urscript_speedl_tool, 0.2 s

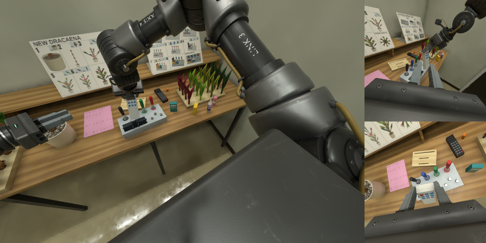R -241 401 467, -29 83 47, 93 12 35, 45. L -395 333 287, 60 21 77, 79 0 -61, 19. Base. Head -32 52. Camera 660, 0 79 62, 100 0 0

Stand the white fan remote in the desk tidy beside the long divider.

speedl(in_tool([0.000, 0.022, 0.117, 0.08, 0.99, -0.48]), a=5) # right
rq_move(174) # right
speedl(in_tool([0.000, 0.000, 0.000, 0.00, 0.00, 0.00]), a=5) # left
rq_move(212) # left
set_base([0.000, 0.000, 0.00])
set_head([0.00, 0.00])
